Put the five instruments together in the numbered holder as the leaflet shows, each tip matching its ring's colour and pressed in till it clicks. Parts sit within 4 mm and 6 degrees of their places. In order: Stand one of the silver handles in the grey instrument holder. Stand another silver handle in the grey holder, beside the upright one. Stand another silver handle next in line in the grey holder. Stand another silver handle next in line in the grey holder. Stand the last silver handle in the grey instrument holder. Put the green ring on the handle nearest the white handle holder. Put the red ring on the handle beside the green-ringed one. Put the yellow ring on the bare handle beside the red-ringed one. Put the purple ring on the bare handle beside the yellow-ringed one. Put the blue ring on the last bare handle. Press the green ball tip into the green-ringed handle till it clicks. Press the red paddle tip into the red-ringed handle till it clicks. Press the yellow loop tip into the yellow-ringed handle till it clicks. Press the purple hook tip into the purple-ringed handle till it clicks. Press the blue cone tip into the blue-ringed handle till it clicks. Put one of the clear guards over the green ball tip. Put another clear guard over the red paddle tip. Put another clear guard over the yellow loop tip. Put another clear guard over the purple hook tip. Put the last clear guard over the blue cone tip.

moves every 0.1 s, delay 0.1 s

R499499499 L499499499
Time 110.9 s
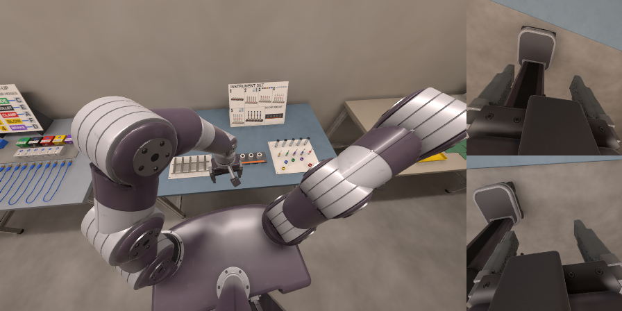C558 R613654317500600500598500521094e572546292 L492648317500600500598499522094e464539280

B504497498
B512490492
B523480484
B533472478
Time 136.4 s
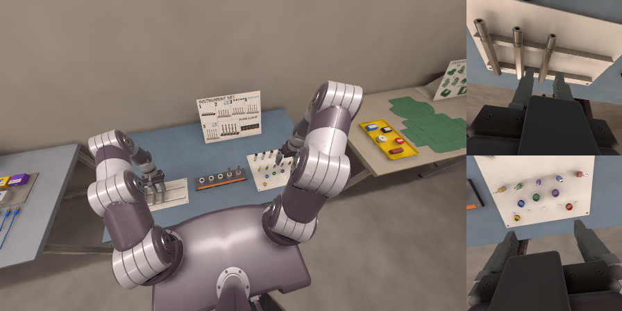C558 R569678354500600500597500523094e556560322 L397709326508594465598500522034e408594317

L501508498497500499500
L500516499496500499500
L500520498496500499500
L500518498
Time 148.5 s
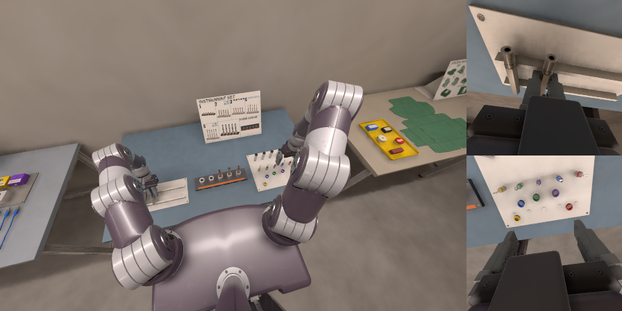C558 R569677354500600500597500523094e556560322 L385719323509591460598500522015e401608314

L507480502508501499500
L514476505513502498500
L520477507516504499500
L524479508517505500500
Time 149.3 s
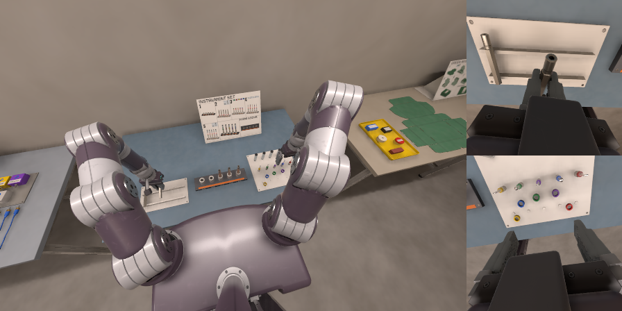C558 R569677354500600500597500523094e556560322 L401702329502600498600498509015e409580310

L525489508513504507500
L521493506511502505500
L519496506510502504500
L521497507511502503500
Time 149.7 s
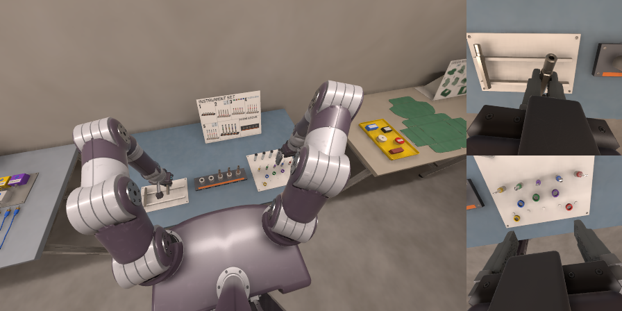C558 R568677354500600500597500523094e556560322 L411698333492598517600507505015e419574308

L525497509513503502500
L529497509515503501500
L532497509517503501500
L532496510518504500500
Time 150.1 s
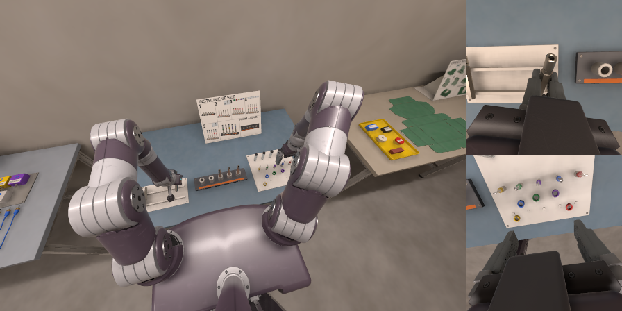C558 R569677354500600500597500523094e556560322 L422697337490592537599510503015e428575308

L532496510518506497500
L531496509517507494500
L531496508516508493500
L532496508516509493500
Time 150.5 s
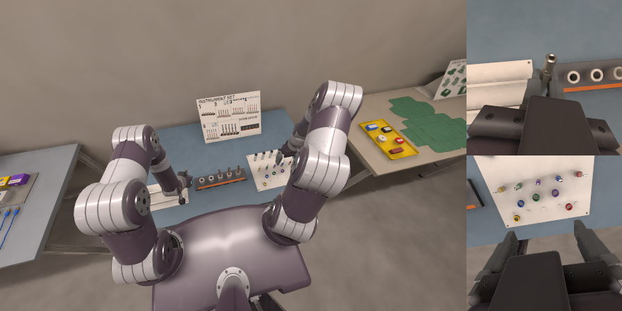C558 R568677354500600500597500523094e556560322 L436696341498580560600506496015e436580309

L532496508516509493500
L533495508516509494500
L534495507516510494500
L534496508516510495500
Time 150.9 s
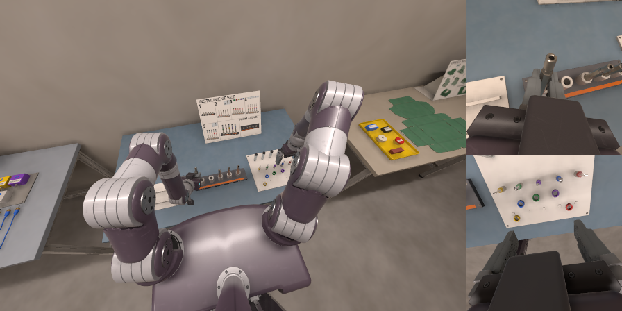C558 R568677354500600500597500523094e556560322 L451694345513564576599499484015e442588310

L533498507516509496500
L530501506514507497500
L521504504510504498500
Re500500501 L511505502506503499500e504511464
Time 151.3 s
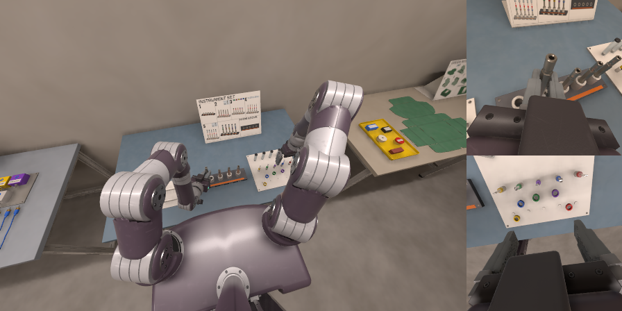C558 R568677354500600500597500523094e556560322 L465694348525545586596499472015e450599311

L504503500
hold
hold
hold
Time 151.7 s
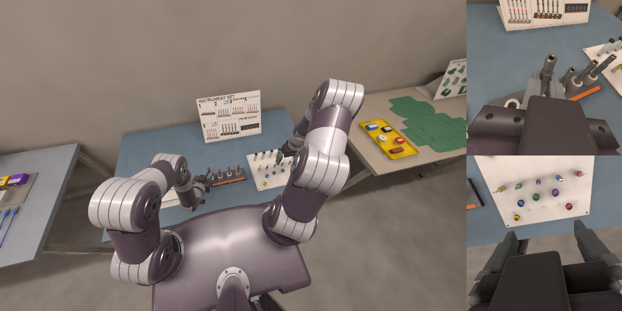C558 R568676354500600500597500523094e556559322 L467694349527542587596499471015e451601302

hold
L499503499
L498506499
L498508499
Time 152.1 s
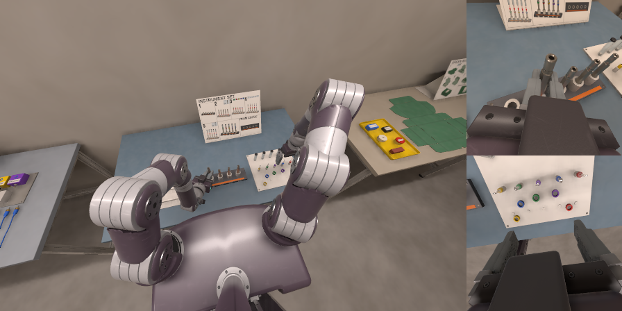C558 R568677354500600500597500523094e556559322 L466695349527542587596499471015e451602302

L499510499
L500513499
L500517499
L499516499
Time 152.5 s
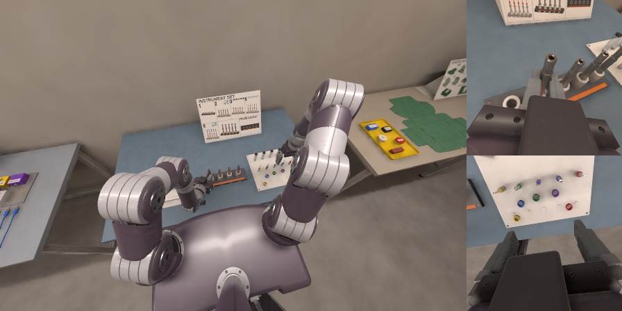C558 R568677354500600500597500523094e556559322 L466701349527542587596499471015e450607303

L499513499
L499507499
hold
hold
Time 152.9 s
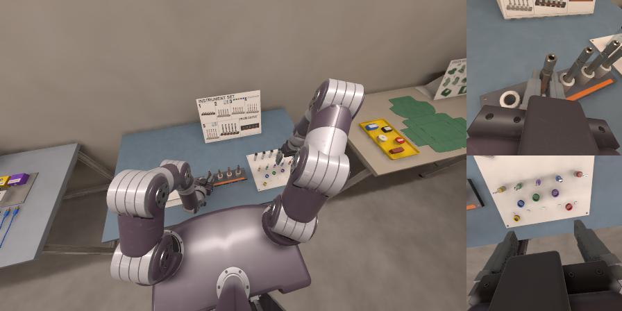C558 R568677354500600500597500523094e556559322 L466705349527542587596499470015e450613303

L499500499500500501519
hold
hold
hold
hold
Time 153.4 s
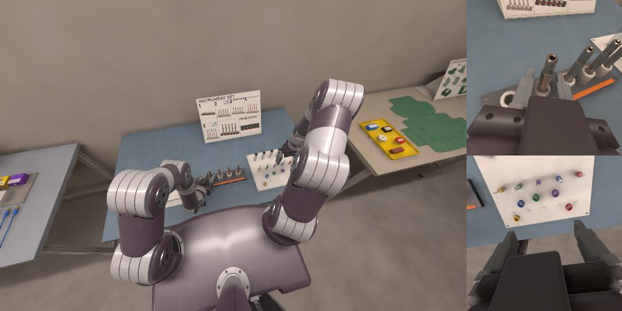C558 R568677354500600500597500523094e556559322 L466706349527542587596500470034e450613303

hold
L498496494498499500500
L496492488496499501500
L492486480492498503500
Re499500500 L486482475488497504500e497462501
